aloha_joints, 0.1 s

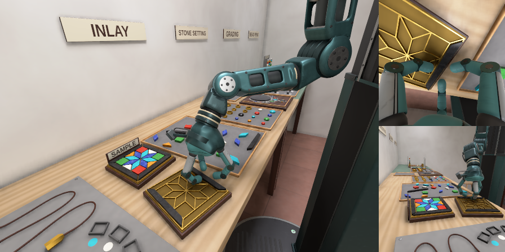R joints -26 -14 100 25 -54 142, 302 150 21, -3 1 -100, -57 -82 1, 37, tips 0 -27 137, 23 13 136, -23 13 136. Torso joints 811. Base. Camera 225 534 352, 27 -87 -41, -96 -27 -5
[-0.446, -0.245, 1.745, 0.428, -0.938, 2.474, 0.25, 0.000, -0.027, 0.137, 0.023, 0.013, 0.136, -0.023, 0.013, 0.136, 0.811, 0.000, 0.000, 0.000]

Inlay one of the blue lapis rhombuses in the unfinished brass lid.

[-0.416, -0.249, 1.786, 0.434, -0.985, 2.460, 0.25, 0.000, -0.027, 0.136, 0.023, 0.014, 0.136, -0.023, 0.013, 0.136, 0.811, 0.000, 0.000, 0.000]
